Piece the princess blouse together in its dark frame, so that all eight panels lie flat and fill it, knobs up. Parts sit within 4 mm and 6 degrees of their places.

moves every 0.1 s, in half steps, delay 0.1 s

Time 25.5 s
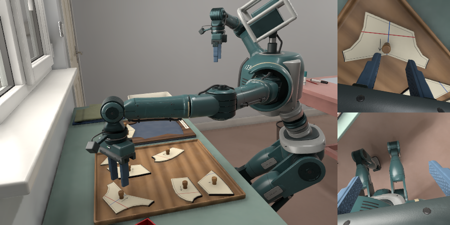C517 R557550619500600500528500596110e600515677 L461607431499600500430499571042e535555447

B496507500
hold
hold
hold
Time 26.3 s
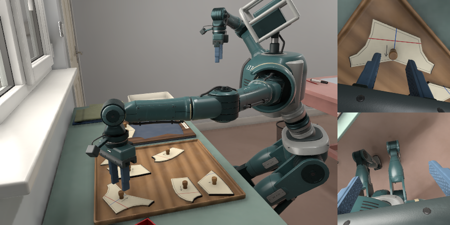C517 R557550617500600500528500596110e601515675 L462609429499600500430500571042e535556445

L502536499
L502528499
L500518500
hold
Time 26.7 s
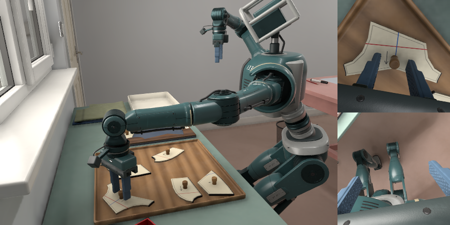C517 R557550617500600500528500596110e601515675 L462615428500600500430500571042e535558444

L500502500
L500500500500500500460
L500500500500500500460
L500500500500500500460
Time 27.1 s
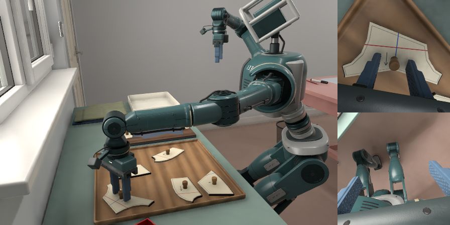C517 R557550617500600500528500596110e601515675 L462616428499600500430500571034e535558444

L500500500500500500467
hold
hold
hold
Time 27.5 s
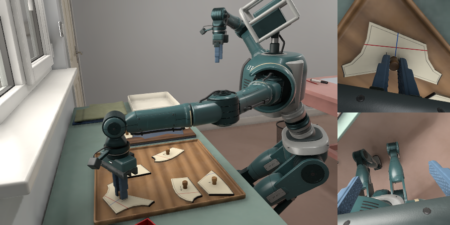C517 R557550617500600500528500596110e601515675 L462616428499600500430500571015e535558444

hold
L500478500
L499454506500498500500
L501440533500488500500
L500444564502476499500
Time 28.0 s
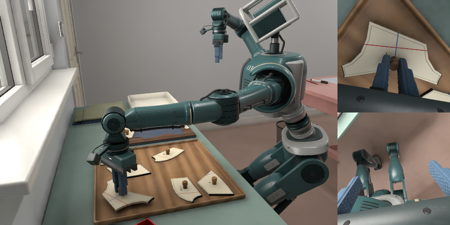C517 R557550617500600500528500596110e601515675 L462610430499600500429500570014e536556444

L500464590502460499500
L500486605500446500500
L501498610500438500500
L500500608503438500500
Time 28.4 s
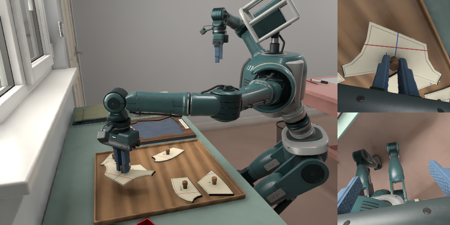C517 R557550617500600500528500596110e601515675 L461603449499600499410500544014e536554444

L501500610503436500500e483490517
L501500610500436500500
L500498608500438500500
L500500611501438502500
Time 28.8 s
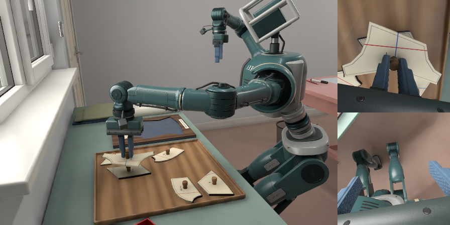C517 R557550617500600500528500596110e601515675 L461603472499600499400499500014e531553449

L501500610501436502500
L501500607502436499500
L500500608502436499500
L501500610500438500500e464490554
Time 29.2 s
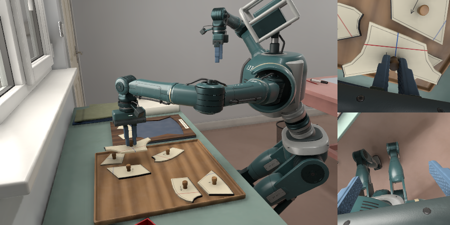C517 R557550617500600500528500596110e601515675 L461603495500600499411499455014e523551458

L503500608500438500500e465488559
L501500607500438500500e464488567
L500502605500438500500
L501500610500436500500
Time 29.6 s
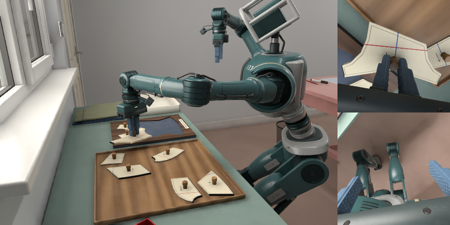C517 R557550617500600500528500596110e601515675 L461603519500600498440498420014e515549472

L503498608500436500500
L501500607500438500500
L501500607500438500500
L501502607500442500500
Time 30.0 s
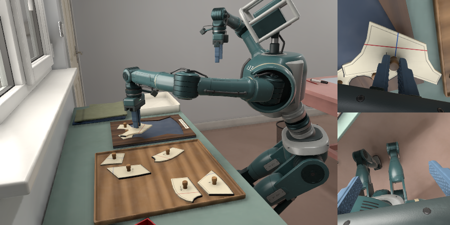C517 R557550617500600500528500596110e601515675 L460603542502600498482498402014e510549491

L501510600500456500500
L501520584500472500500
L500532551501486502500
L499536518501496502500
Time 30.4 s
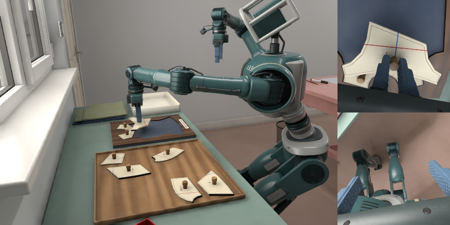C517 R557550617500600500528500596110e601515675 L460605560503600498510497401014e508550505

L500526503
hold
L500500500500500500500
hold
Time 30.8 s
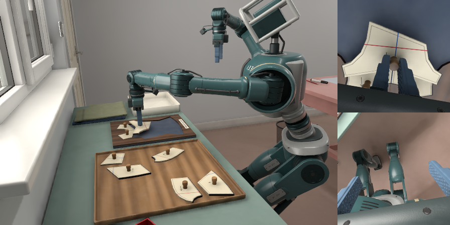C517 R557550617500600500528500596110e601515675 L460611563502600498512498401014e508553507

hold
L500506500
L497510500
L497512500501500502500
L500510500
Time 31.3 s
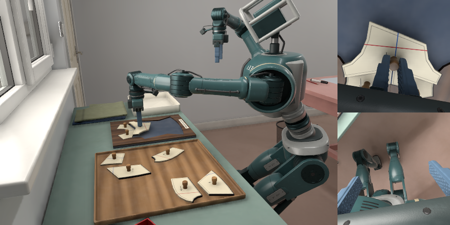C517 R557550617500600500528500596110e601515675 L460612563502600498512498401014e508554507

L500508500
L500508500
L496508498
L492506496
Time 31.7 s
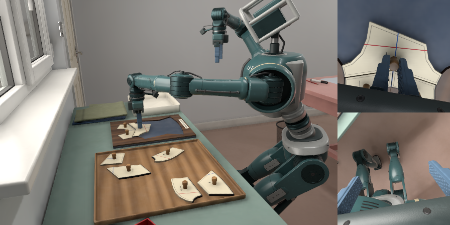C517 R557550617500600500528500596110e601515675 L460614563501600499512499401014e508554507

L493502498
L497502500
hold
hold
hold
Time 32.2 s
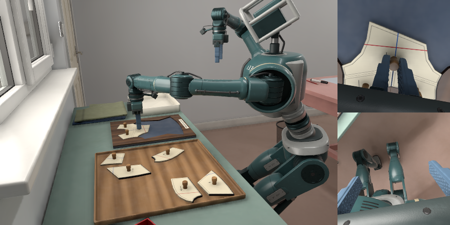C517 R557550617500600500528500596110e601515675 L459615562501600499512499401014e508555508

L500502500500500500512
hold
L500500500
hold
